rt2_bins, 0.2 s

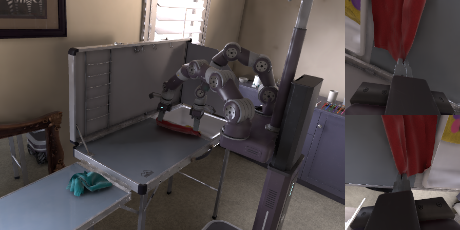R 388 -59 861, -1 0 -100, 27 -96 0, 2. L 601 4 870, 24 -8 -97, -27 95 -15, 2. Base. Camera -372 1376 1580, 50 -78 -37, -81 -58 11

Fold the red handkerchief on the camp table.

0 128 129 128 128 128 128 246 128 129 128 128 128 128 251 124 158 128
